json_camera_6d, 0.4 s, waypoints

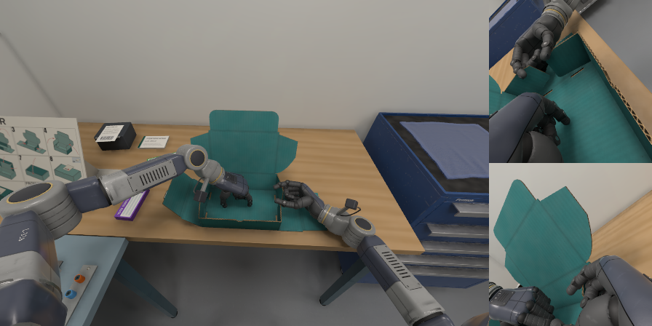R 105 100 633, -100 2 7, 3 -74 67, 21, tips 21 23 124, 17 75 125, 6 43 75, -10 41 66, -21 40 59. L -27 138 675, -1 71 70, -100 3 -4, 43, tips 14 -9 125, 14 -90 126, 6 -44 73, -10 -40 65, -22 -40 58. Base. Camera 587, 0 -72 -70
{"right": {"position": [0.105, 0.100, 0.633], "rotation": [-0.068, -0.673, -0.736, 0.029, -0.739, 0.673], "gripper": 0.021, "thumb": [0.021, 0.023, 0.124], "index": [0.017, 0.075, 0.125], "middle": [0.006, 0.043, 0.075], "ring": [-0.010, 0.041, 0.066], "little": [-0.021, 0.040, 0.059]}, "left": {"position": [-0.027, 0.138, 0.675], "rotation": [0.048, 0.704, -0.708, -0.999, 0.029, -0.039], "gripper": 0.043, "thumb": [0.014, -0.009, 0.125], "index": [0.014, -0.090, 0.126], "middle": [0.006, -0.044, 0.073], "ring": [-0.010, -0.040, 0.065], "little": [-0.022, -0.040, 0.058]}, "base": [0.000, 0.000, 0.000]}

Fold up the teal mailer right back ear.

{"right": {"position": [0.104, 0.111, 0.647], "rotation": [-0.079, -0.689, -0.721, 0.022, -0.724, 0.689], "gripper": 0.044, "thumb": [0.002, 0.007, 0.123], "index": [0.011, 0.084, 0.124], "middle": [0.006, 0.043, 0.075], "ring": [-0.010, 0.041, 0.066], "little": [-0.021, 0.040, 0.059]}, "left": {"position": [-0.031, 0.151, 0.686], "rotation": [0.041, 0.694, -0.718, -0.999, 0.019, -0.039], "gripper": 0.054, "thumb": [0.015, -0.001, 0.125], "index": [0.015, -0.094, 0.126], "middle": [0.006, -0.044, 0.073], "ring": [-0.010, -0.041, 0.064], "little": [-0.021, -0.040, 0.058]}, "base": [0.000, 0.000, 0.000]}
